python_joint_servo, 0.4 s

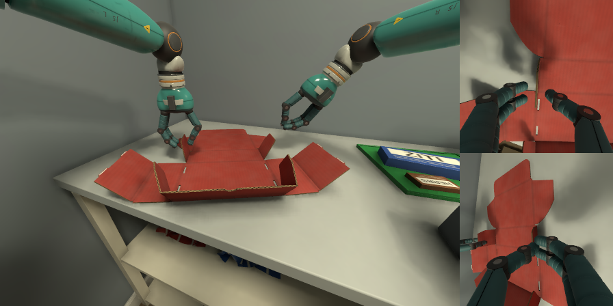R joints 82 48 -72 54 -63 58 -76, 654 -169 929, 23 53 -81, 6 -84 -53, 0, tips 0 -4 144, 12 5 146, -12 4 146. L joints 93 33 -89 50 -81 74 -50, 614 140 887, 5 0 -100, 7 -100 0, 27, tips 0 23 145, 12 -21 147, -12 -22 147. Torso joints 483. Base. Head 0 28. Camera 199 0 1066, 88 0 -47, 0 -100 0
right.servo_j([1.426, 0.833, -1.264, 0.946, -1.096, 1.021, -1.333])
right.gripper.move(0.000)
right.move_thumb(0.000, -0.004, 0.144)
right.move_index(0.012, 0.005, 0.146)
right.move_middle(-0.012, 0.004, 0.146)
left.servo_j([1.628, 0.568, -1.561, 0.881, -1.414, 1.295, -0.869])
left.gripper.move(0.027)
left.move_thumb(0.000, 0.023, 0.145)
left.move_index(0.012, -0.021, 0.147)
left.move_middle(-0.012, -0.022, 0.147)
torso.move(0.483)
base.move(0.000, 0.000, 0.000)
head.move(0.002, 0.488)

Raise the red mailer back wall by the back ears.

right.servo_j([1.410, 0.828, -1.259, 0.943, -1.092, 1.009, -1.344])
left.gripper.move(0.017)
left.move_thumb(0.000, 0.018, 0.145)
left.move_index(0.012, -0.015, 0.146)
left.move_middle(-0.012, -0.017, 0.147)
